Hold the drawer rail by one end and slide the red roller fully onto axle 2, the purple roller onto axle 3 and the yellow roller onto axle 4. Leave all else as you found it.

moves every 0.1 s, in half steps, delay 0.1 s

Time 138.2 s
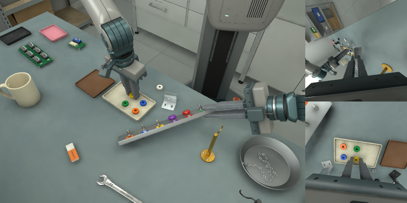C549 R486651392509599510423501564024e445551455 L542635360422551536528580447011e671610373

R522418467473480495500
R529428452466476494500
R534446443463474492500
R538466436460472493500
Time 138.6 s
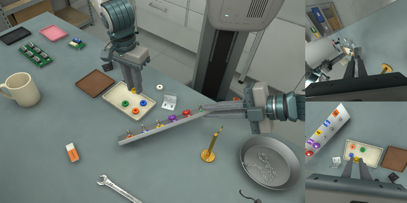C549 R489639386511599496417512554024e444548461 L542635360422551536528580447011e671610373

R540478433458470492500
R540484433458470492500
R541488434457470491500
R541488434457472491500
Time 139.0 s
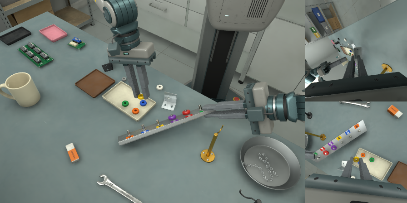C549 R496636373519595474410527533024e442552463 L542635360422551536528580447011e671610373

R541490434458472492500
R539492437461474491500
R537498441466476494500
R533508448475482495500
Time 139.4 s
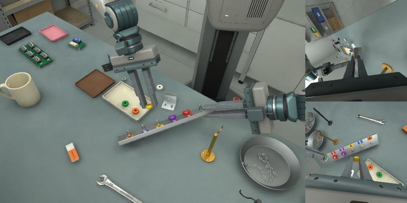C549 R503635363529586458408537512024e441556462 L542635360422551536528580447011e671610373

R527516458483490497500
R518516473
R512508488494498499500
hold
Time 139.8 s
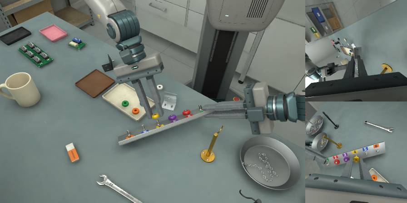C549 R506638357532582453408539505024e442557458 L542635360422551536528580447011e671611373

hold
hold
hold
R502500501502500501500
R503502499
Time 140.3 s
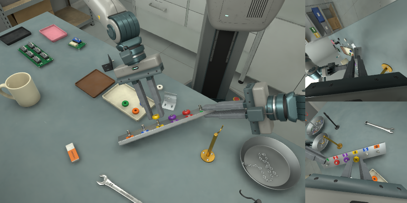C549 R506638357533582453408539504024e441557458 L542635360422551536528580447011e671610373

R504502498
R504502498
hold
R503500499
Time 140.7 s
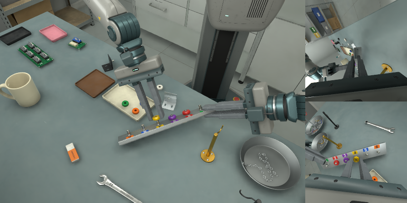C549 R506638356532582453408539504024e442557457 L542635360422551536528580447011e671610373

hold
R503500499
R503500499
R503502499
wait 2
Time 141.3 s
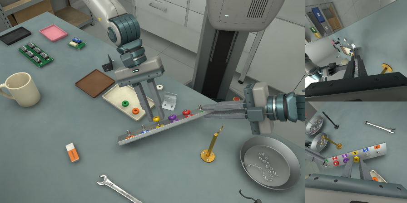C549 R506639356532582453408539504024e442557457 L542635360422551536528580447011e671611373

R502496504
R500492507e497506501
hold
hold
R501498503
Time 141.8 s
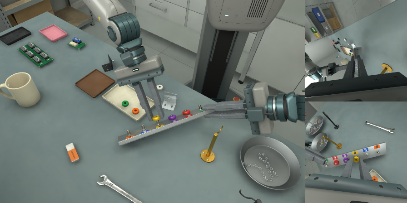C549 R506638356532582453408538504024e441558457 L542635360422551536528580447011e671610373

R503500499
hold
R504500500
R504500500
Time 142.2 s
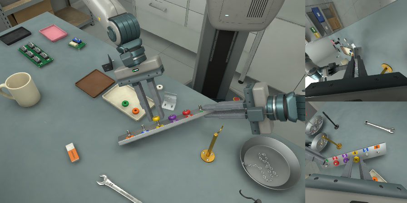C549 R506638356532582453408539504024e442558457 L542635360422551536528580447011e671610373

hold
R503500499
R503502499
hold
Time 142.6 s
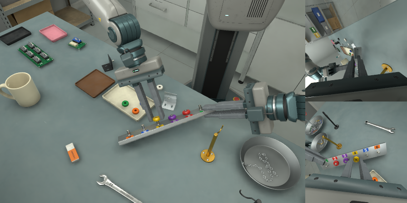C549 R506639356532582453408539504024e442558457 L542635360422551536528580447011e671610373

hold
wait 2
R503502499502500501500
R504504498
R505506496
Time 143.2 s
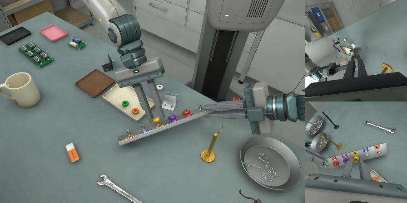C549 R507639355532582453408539504024e442558456 L542635360422551536528580447011e671610373

R505508496
R505506496
R505506496
hold
